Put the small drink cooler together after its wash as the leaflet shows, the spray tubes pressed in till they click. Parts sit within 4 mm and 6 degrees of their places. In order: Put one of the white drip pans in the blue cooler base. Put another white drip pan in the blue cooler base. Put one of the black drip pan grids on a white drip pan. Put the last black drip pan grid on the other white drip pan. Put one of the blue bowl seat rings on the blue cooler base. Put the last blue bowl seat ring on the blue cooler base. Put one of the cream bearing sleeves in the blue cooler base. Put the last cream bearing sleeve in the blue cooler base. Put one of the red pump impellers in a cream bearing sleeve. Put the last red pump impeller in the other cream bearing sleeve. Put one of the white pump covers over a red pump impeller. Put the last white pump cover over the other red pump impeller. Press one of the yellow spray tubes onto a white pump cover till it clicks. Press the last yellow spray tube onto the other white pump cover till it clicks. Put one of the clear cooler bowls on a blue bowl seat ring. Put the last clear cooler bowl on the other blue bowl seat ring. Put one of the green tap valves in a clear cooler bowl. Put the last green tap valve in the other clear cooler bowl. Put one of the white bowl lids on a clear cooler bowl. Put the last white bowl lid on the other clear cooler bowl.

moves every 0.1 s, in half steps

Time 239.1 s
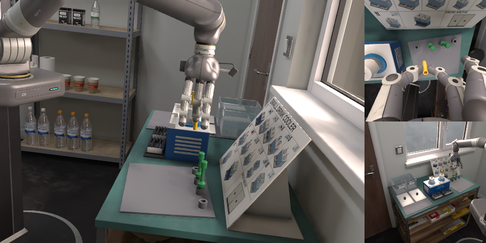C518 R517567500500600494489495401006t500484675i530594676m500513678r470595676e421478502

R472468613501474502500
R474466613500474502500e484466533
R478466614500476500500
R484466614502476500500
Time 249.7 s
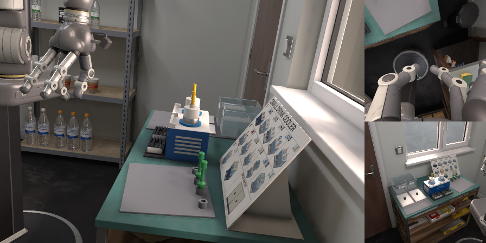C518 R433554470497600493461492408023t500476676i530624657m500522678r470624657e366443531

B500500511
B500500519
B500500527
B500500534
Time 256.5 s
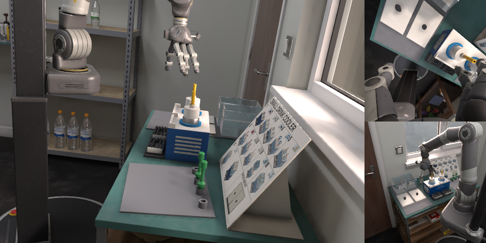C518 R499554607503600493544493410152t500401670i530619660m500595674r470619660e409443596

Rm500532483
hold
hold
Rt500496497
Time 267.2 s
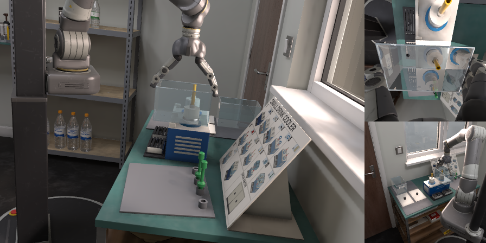C518 R509560542501600502600500494152t500392666i530604670m500605669r470605669e422451567

R498514500
R498516500498502500500
R499516498498502500500
hold
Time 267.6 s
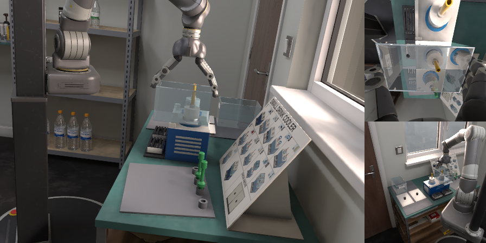C518 R509560543500600500600500494152t500392666i530604670m500605669r470605669e422451568

hold
hold
R498498491
R498486491
R497488495
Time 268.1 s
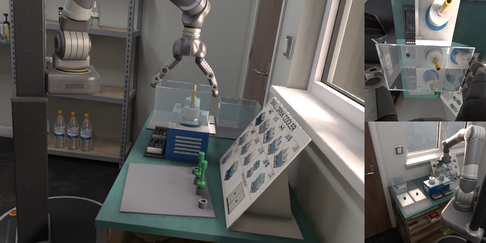C518 R509559542500600500600500494152t500392666i530604670m500605669r470605669e421451568

R498492501
R501498502500500500500
R502502500
R500506500
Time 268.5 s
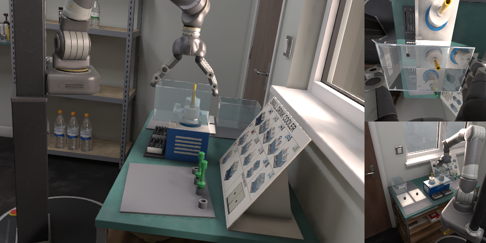C518 R509559542500600501600500494152t500392666i530604670m500605669r470605669e421451568

R498508501t500524511m500491504r500484507
R500510500
R500514498
R499514498
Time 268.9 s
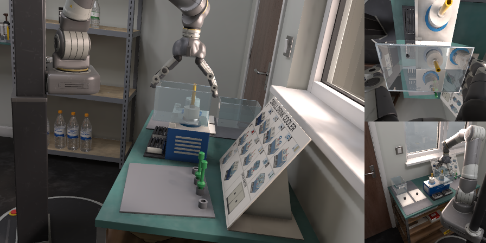C518 R509560543500600500600500494152t500391665i530604670m500604669r470604669e422451568

R497512495
hold
hold
R498498493
R498486493
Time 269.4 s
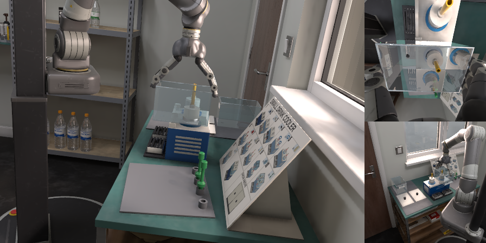C518 R509560543500600500600500494152t500392665i530604670m500604669r470604669e422451568

R499486496
R502490500
R501498502
R501504502
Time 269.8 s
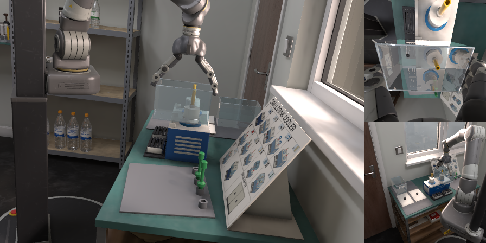C518 R509559542500600501600500494152t500392665i530604670m500604669r470604669e421451568

R500506502
R500510500
R500512500
R499514498
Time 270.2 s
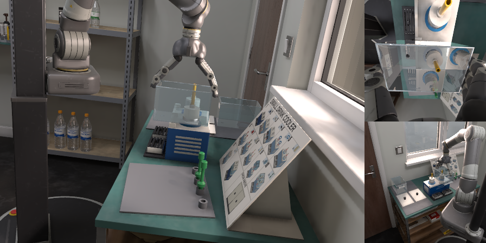C518 R509560543500600500600500494152t500392665i530604670m500604669r470604669e422451568

hold
R499512494i500486507m500493504
hold
hold
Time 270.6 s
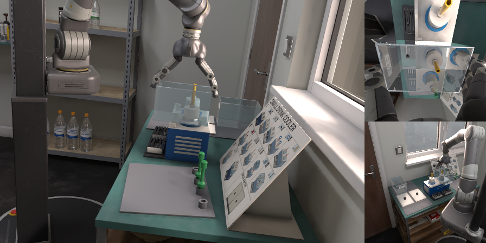C518 R509560543500600500600500494152t500392665i530604670m500604669r470604669e422451568

R498498493
R498488493
R499488498t500525513
R498490501
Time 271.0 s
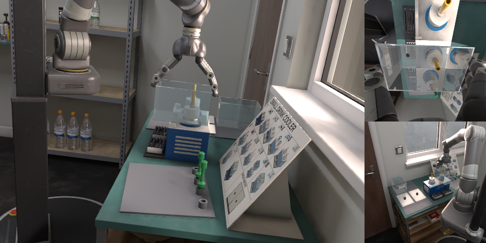C518 R509559542500600501600500494152t500392666i530604670m500605669r470604669e422451568

R499496504
R500502502
R500508500
R500510500
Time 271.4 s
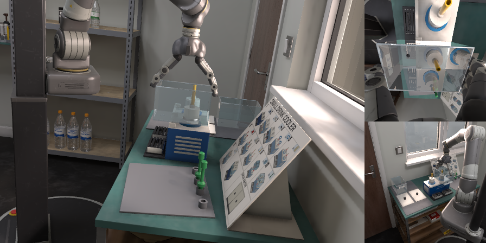C518 R508560543500600501600500494152t500392666i530604670m500605669r470604669e422451568

R500510500
R500514498
R499514496
Rt500525512r500483509
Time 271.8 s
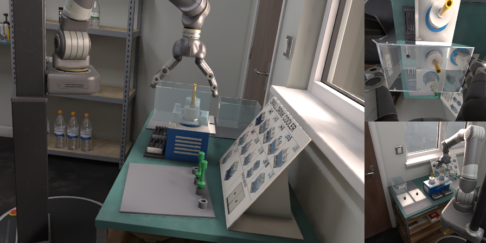C518 R509560544500600500600500494152t500392666i530604670m500605669r470605668e422451568

hold
hold
R499500494
R499490494e491498494
R499490496
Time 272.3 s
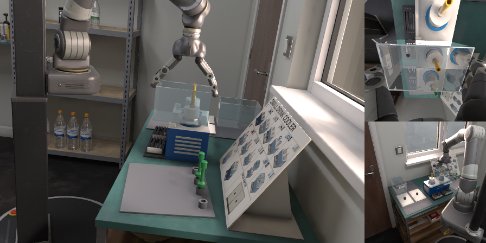C518 R509560543500600500600500494152t500392666i530605670m500605669r470605669e422451568

hold
R501498502
R502502500
R500506500
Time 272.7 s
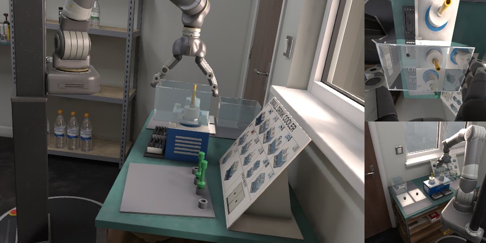C518 R509560542500600500600500494152t500392666i530605670m500605669r470605669e421451568

R500508500
R500510500
R500510500
hold
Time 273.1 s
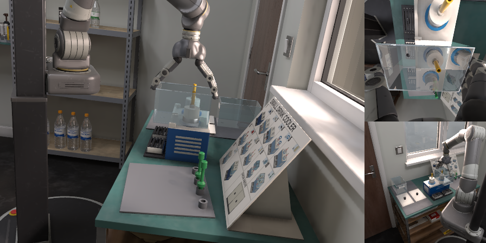C518 R509561542500600500600500494152t500392666i530605670m500605669r470605669e422451567

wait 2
R498506501t500512507i500492504m500496502r500491505
Rt500499500i500500501m500500501r500500501
Rt500499499i500501499m500501499r500501499
Rt500498498i500502498m500502498r500502498
R498504500t500497497i500503497m500503497r500503497
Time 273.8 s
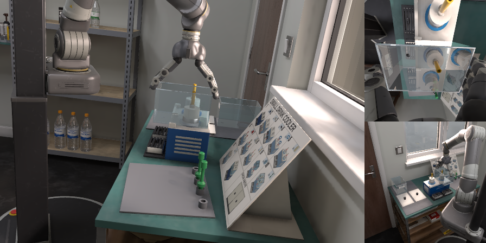C518 R509562542500600500600500494152t500389664i530608668m500608667r470608667e422451567

Rt500493493i500509493m500508494r500508494
R500502500t500493494m500508495
Rt500496496i500505496m500505497
hold
hold
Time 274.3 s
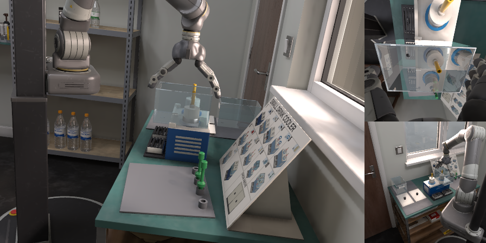C518 R509562542500600500600500494152t500383658i530615662m500615662r470615662e422451567

hold
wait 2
R504480526
R511464554
R519464583
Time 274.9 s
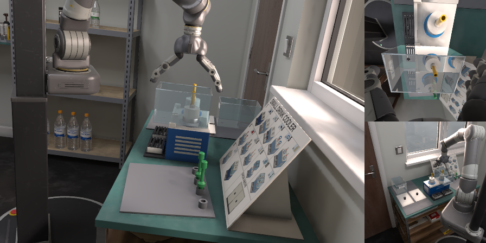C518 R510557550501600500600499494152t500383658i530615662m500615662r470615662e421450570

R527476599
R531500607
R536522606
R538532604500498500500
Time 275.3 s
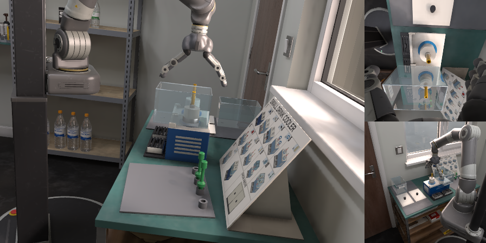C518 R518559574500600500600500494152t500383658i530615662m500615662r470615662e426450575

R542534605e549520500
R544534606
R547534602
R549534601
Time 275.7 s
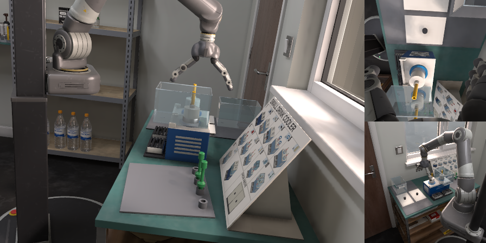C518 R528566597500600500600500494152t500383658i530615662m500615662r470615662e438455577

R554534600
R557534596
R557534596
R557534596500498498500e570552532
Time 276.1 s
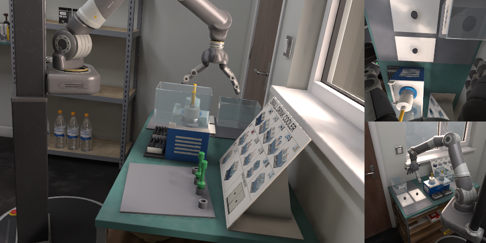C518 R540574619499600500600501494152t500383658i530615662m500615662r470615662e455464583

R559534595
R561534593
R562534591
R561530577
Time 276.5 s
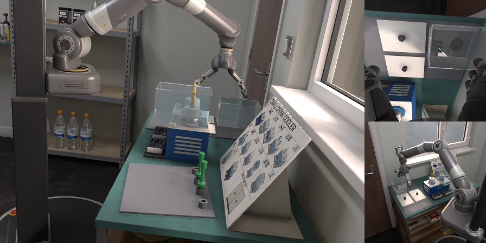C518 R554582640499600500600501495152t500383658i530615662m500615662r470615662e470479594

R561526560
R568522533
R577518515
R572516501
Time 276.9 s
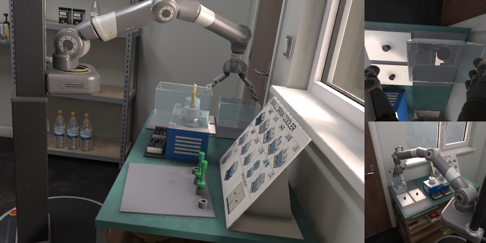C518 R569586647500600500600500495152t500383658i530615662m500615662r470615662e480495606

R557512502
R535506500
R516502500
R507500498500500500500
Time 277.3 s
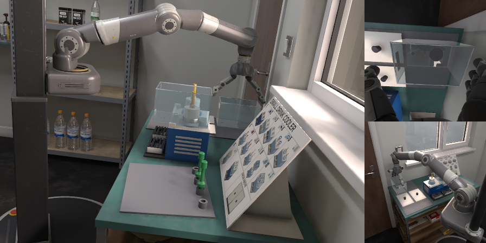C518 R576588647500600500600500495152t500383658i530615662m500615662r470615662e485506611

hold
R500502498
R500500498
hold
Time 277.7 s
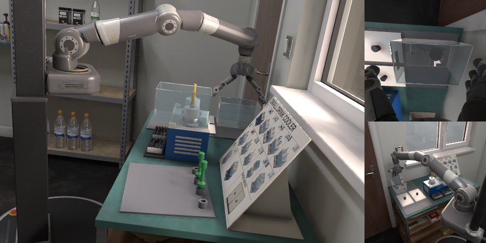C518 R576588647500600500600500495152t500383658i530615662m500615662r470615662e485507611

hold
hold
hold
R508510502
R516520504
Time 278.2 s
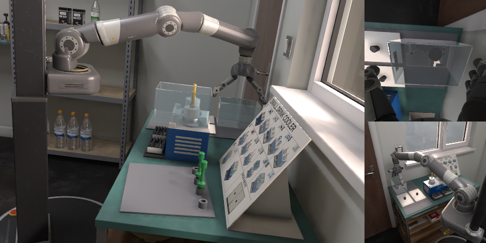C518 R577589647500600500600500495152t500383658i530615662m500615662r470615662e485508612

R513528505
R508526502
R504514501
hold
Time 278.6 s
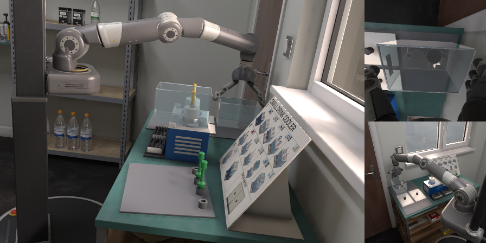C518 R579594648499600500600501495152t500383658i530615662m500615662r470615662e487515614

hold
Rt500502503i500495503m500496502r500495503
Rt500510509i500487509m500488508r500488509
Rt500512510m500488508r500488508
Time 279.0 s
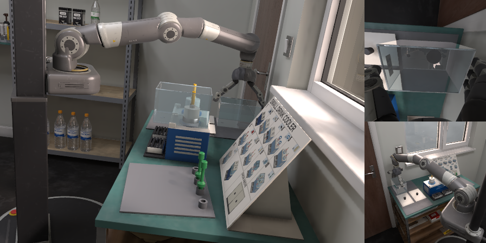C518 R579594648500600500600500495152t500388663i530608667m500608667r470608667e487514614

Rt500515511i500488508m500489508r500489507
Rt500503502i500499500m500499500r500497501
Rt500509505i500496502m500496502r500494503
Rt500518509i500491504m500491504r500490505
Rt500525511i500486506m500487506r500485507
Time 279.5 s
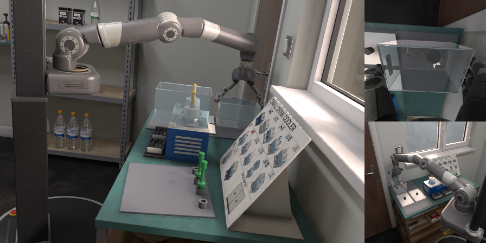C518 R579593648500600500600500495152t500393666i530604669m500605669r470605669e487514614

Rt500524511i500486506
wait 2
R488484499
R476468498
R462464495500502498500e481428460
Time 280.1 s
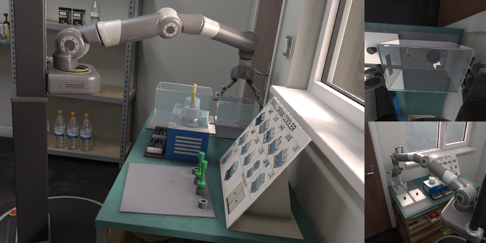C518 R577592648499600500600500495152t500393666i530604669m500605669r470605669e485508612

R450472494
R445480497
R445480497
R446474487
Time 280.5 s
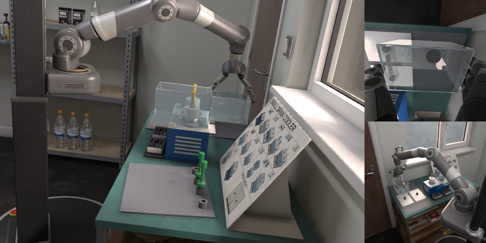C518 R565586647501600500600499494152t500392666i530604669m500605669r470605669e479492603

R449464473
R450446453
R450428436
R449420424
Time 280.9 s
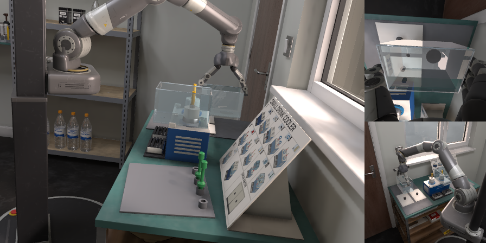C518 R553575637501600500600499495152t500392666i530604669m500605669r470605669e468476594

R447418423
R446418425e432440457
R447418423e431446462
R447418421
